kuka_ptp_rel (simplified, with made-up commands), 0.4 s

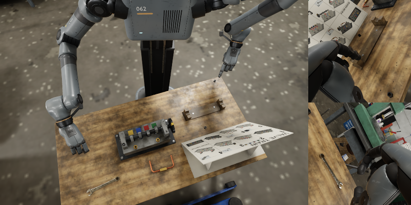R joints -8 47 -6 110 52 -38 -33, 555 -362 994, 39 -12 -91, 73 64 23, 11, tips 17 27 107, 26 66 109, 6 44 75, -13 40 66. L joints -60 121 -44 142 102 55 -38, 86 383 951, 1 1 -100, -96 28 -1, 71, tips 16 13 122, 29 -105 123, 6 -44 75, -13 -40 67. Torso joints 829. Base. Camera 720 -25 1819, -43 0 -90, 1 100 0

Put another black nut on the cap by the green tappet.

R: PTP_REL {A1 0.06, A2 0.00, A3 -0.04, A4 -0.12, A5 0.08, A6 0.04, A7 -0.07}
R: GRIP(11.6)
L: PTP_REL {A1 5.15, A2 -15.74, A3 -0.72, A4 -7.35, A5 3.28, A6 -8.74, A7 -5.95}
L: GRIP(42.3)
L: SET_thumb({thumb_x 0.0, thumb_y -21.0, thumb_z -4.9})
L: SET_index({index_x -2.2, index_y 20.0, index_z -3.9})
